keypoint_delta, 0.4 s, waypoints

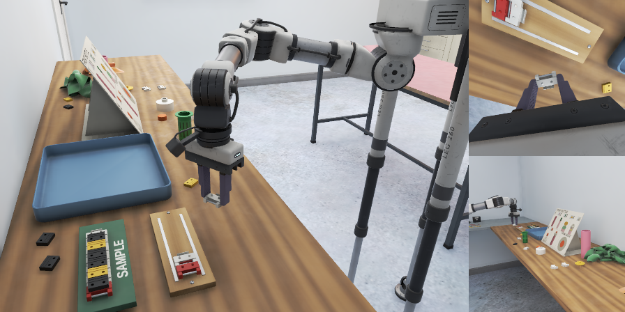R -38 418 666, 1 100 0, -80 0 60, 39. Base. Camera 501, 0 44 90, 100 0 0

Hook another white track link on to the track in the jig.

R458504440501500535497500464
